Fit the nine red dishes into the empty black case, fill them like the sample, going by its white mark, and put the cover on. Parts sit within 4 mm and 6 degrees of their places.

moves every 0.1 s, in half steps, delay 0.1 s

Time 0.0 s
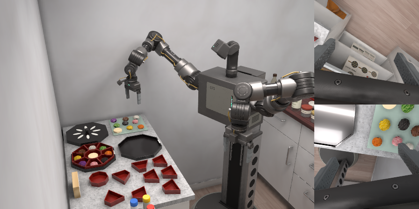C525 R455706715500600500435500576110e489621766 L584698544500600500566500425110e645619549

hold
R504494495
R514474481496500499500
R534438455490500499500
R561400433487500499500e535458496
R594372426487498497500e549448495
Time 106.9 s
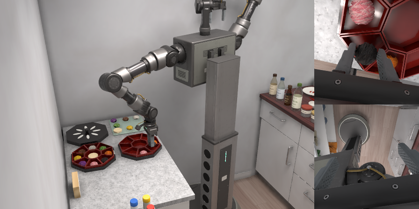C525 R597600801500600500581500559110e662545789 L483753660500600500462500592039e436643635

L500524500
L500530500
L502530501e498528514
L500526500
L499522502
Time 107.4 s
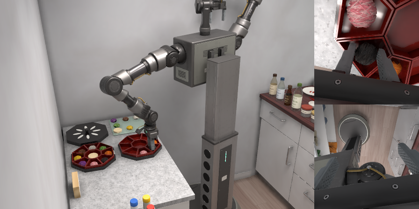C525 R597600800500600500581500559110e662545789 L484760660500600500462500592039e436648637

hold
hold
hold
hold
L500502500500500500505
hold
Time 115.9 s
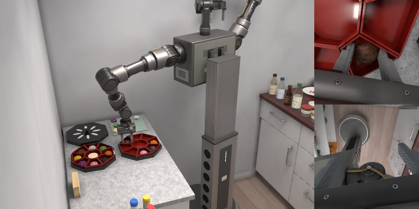C525 R597600800500600500581500559110e662545789 L445762679500600500403500475044e431641644

hold
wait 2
L500488500
L500474500
L500462500
L499456504
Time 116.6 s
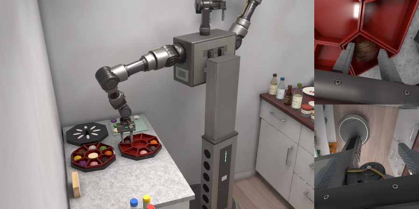C525 R597600801500600500581500559110e662545789 L445758679500600500403500475044e431639642

L489464528
L478478555
L466492585
L457500601498498499500
L454504608e470540580
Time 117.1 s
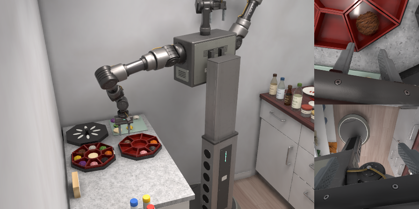C525 R597600800500600501581500559110e662545789 L440752692500600500403500475044e429639645

L456502608
L456500608
L458502606
L458502606
L456502608502498501500
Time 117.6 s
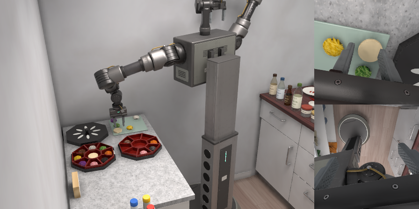C525 R597600800500600500581500559110e662545789 L428752721501600500403500474044e423649667

L455504607e492516597
L455502607
L458500606
L460502603
L466502585
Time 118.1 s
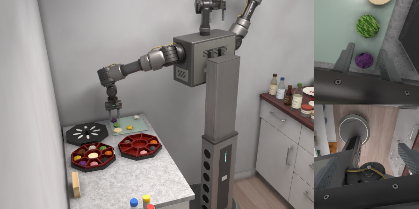C525 R597600801500600500581500559110e662545789 L416753749501600500404501474044e422654694

L474500560
L487500531
L495500509
hold
L500500497500498500500
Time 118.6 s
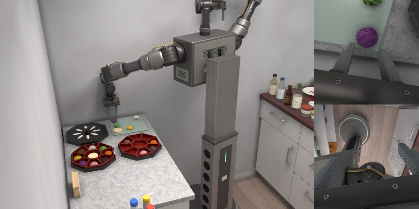C525 R597600801500600500581500559110e662545789 L411753761500600500404500474044e424656709

hold
L500504500500500500508
L501518498500498500500
L504532495500496500500
L504540498500494500500
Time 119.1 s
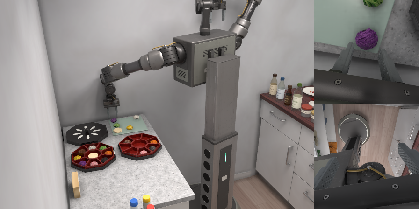C525 R597600801500600500581500559110e662545789 L411756760500600500404500472052e425657709

L501538498500494500500
L501526498
L500508500
hold
hold
L500500500500500500486
